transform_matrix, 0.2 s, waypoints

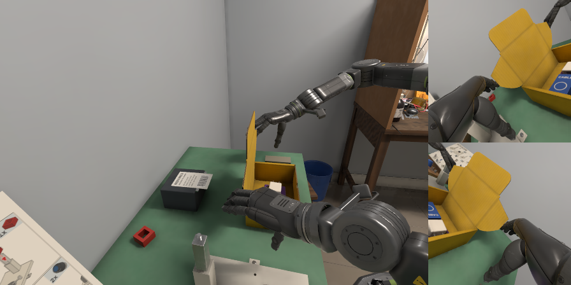R 595 -239 114, 42 20 -88, 79 39 47, 96, tips 15 -12 123, 20 105 124, 4 106 125, -13 107 122, -28 104 103. L 621 149 113, 39 -26 -88, -73 49 -47, 96, tips 15 12 123, 21 -106 124, 4 -106 125, -13 -107 122, -28 -104 102. Base. Camera 618 483 471, 20 -87 -44, -98 -19 -7
right matrix: -0.444 0.789 0.424 0.595 0.896 0.394 0.204 -0.239 -0.006 0.470 -0.882 0.114; gripper: 0.096; thumb: 0.015 -0.012 0.123; index: 0.020 0.105 0.124; middle: 0.004 0.106 0.125; ring: -0.013 0.107 0.122; little: -0.028 0.104 0.103
left matrix: -0.556 -0.734 0.390 0.621 -0.831 0.491 -0.261 0.149 0.000 -0.469 -0.883 0.113; gripper: 0.096; thumb: 0.015 0.012 0.123; index: 0.021 -0.106 0.124; middle: 0.004 -0.106 0.125; ring: -0.013 -0.107 0.122; little: -0.028 -0.104 0.102
base: 0.000 0.000 0.000

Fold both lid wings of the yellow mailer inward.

right matrix: -0.444 0.789 0.424 0.587 0.896 0.394 0.205 -0.232 -0.006 0.470 -0.882 0.115; index: 0.021 0.105 0.124
left matrix: -0.556 -0.734 0.390 0.613 -0.831 0.492 -0.260 0.143 -0.001 -0.469 -0.883 0.113
